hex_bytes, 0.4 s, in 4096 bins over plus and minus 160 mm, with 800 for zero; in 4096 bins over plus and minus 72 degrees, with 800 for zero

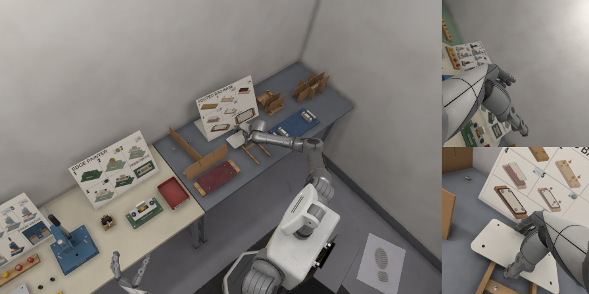R 201 1705 1187, -10 99 -8, -62 0 79, 92, tips 10 -4 134, 25 104 136, 6 104 135, -12 103 131. L -283 1247 307, 5 -17 98, 100 -2 -6, 104, tips 9 10 133, 25 -112 135, 7 -113 135, -11 -113 131. Base. Camera 1735, 4 84 54, 100 -4 0

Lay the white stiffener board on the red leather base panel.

8027F87D9800800800425800800800800800800800800800800800800800800800800800800000800800800800800800800800800800800800800800800
